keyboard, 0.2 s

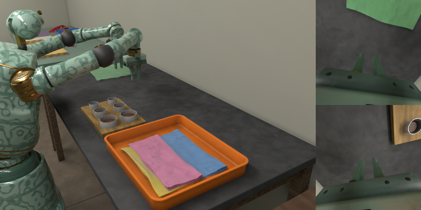R -134 498 1447, -1 100 -1, -88 -1 -48, 23. L -250 498 1663, -2 100 -2, 88 2 47, 24. Base. Camera 606, -2 41 91, 100 4 0

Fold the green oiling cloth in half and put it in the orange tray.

B 4 61 -0.1
